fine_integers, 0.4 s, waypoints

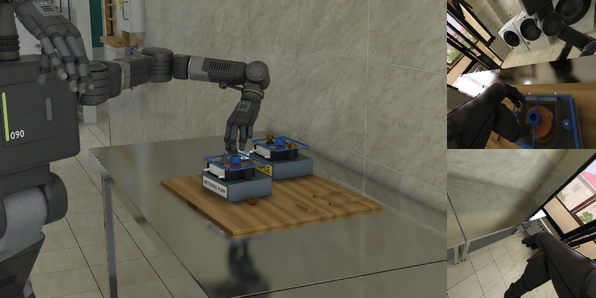R 461 -198 452, 0 0 -100, 100 0 0, 96, tips 15 -12 123, 21 106 124, 4 106 125, -13 107 122, -28 104 102. L 205 583 144, -1 -2 -100, -23 97 -1, 41, tips 15 -18 124, 24 -75 125, 6 -74 125, -10 -41 60, -22 -41 54. Camera 1436 -937 616, -63 74 -23, 77 64 -2
46074,-19755,45175,-22204,-22223,-4,9600,1493,-1202,12307,2112,10564,12424,394,10633,12533,-1255,10668,12163,-2816,10435,10223,20461,58302,14422,3687,-31033,250,4118,1454,-1818,12436,2387,-7490,12542,597,-7381,12525,-971,-4098,5970,-2186,-4053,5418

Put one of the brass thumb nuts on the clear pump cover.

46140,-19774,45147,-22213,-22235,-69,9600,1492,-1200,12307,2112,10562,12425,393,10631,12533,-1256,10666,12164,-2816,10434,10224,27900,54080,12422,1731,-31313,120,4243,1539,-1868,12438,2390,-7444,12525,593,-7404,12521,-972,-4018,6507,-2163,-3988,5821
